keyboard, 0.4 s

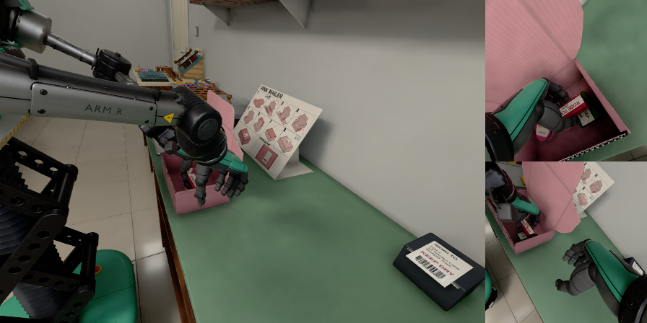R -38 290 376, -14 99 2, 56 7 83, 43, tips 15 18 125, 21 76 125, 4 76 125, -12 77 122, -27 78 109. L -108 410 581, -1 100 -1, -89 -1 -45, 29, tips 15 -22 125, 22 -66 126, 4 -66 125, -12 -65 122, -27 -62 109. Base. Camera 457, 5 49 87, 100 -9 0

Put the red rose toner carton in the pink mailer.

R> x1 L> r9 z8 thumb 0 7 0 index 0 -8 0 middle 0 -8 0 ring 0 -8 0 little 0 -9 0
